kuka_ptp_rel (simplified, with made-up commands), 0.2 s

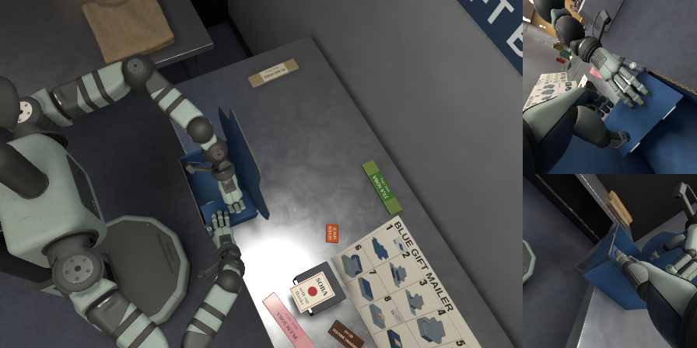R joints 77 72 85 115 39 -15 -124, 400 -201 857, 3 13 -99, 23 96 14, 26, tips 46 87 63, 23 121 81, 4 130 84, -15 122 81. L joints 99 6 78 84 44 -12 -101, 470 -117 929, 11 4 -99, 5 100 4, 48, tips 12 -9 104, 18 -70 105, 3 -70 106, -10 -70 102. Torso joints 732. Base. Camera 338 -502 2097, 20 33 -92, 90 -43 4

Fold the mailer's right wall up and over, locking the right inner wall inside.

R: PTP_REL {A1 0.03, A2 -0.08, A3 0.02, A4 0.01, A5 0.04, A6 0.06, A7 0.07}
R: GRIP(10.4)
R: SET_middle({middle_x -0.3, middle_y -1.2, middle_z 0.4})
L: PTP_REL {A1 -0.95, A2 -5.62, A3 -2.12, A4 -6.09, A5 -0.74, A6 -0.35, A7 -0.51}
L: GRIP(48.3)
